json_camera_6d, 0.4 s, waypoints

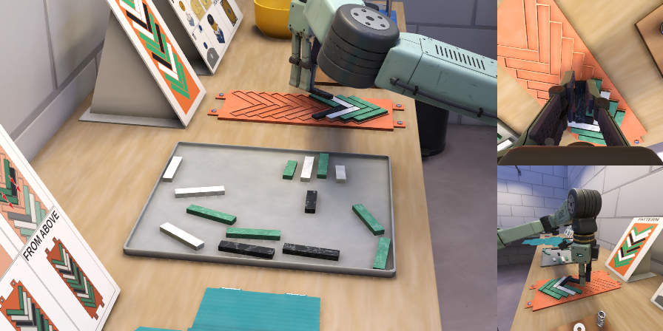R 108 -166 1481, -10 91 40, 72 -21 67, 14. Base. Camera 586, 1 -89 -46
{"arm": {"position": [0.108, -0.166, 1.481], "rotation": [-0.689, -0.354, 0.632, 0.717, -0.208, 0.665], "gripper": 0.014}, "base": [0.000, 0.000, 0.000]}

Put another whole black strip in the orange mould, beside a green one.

{"arm": {"position": [0.102, -0.166, 1.499], "rotation": [-0.599, -0.403, 0.692, 0.790, -0.159, 0.592], "gripper": 0.000}, "base": [0.000, 0.000, 0.000]}
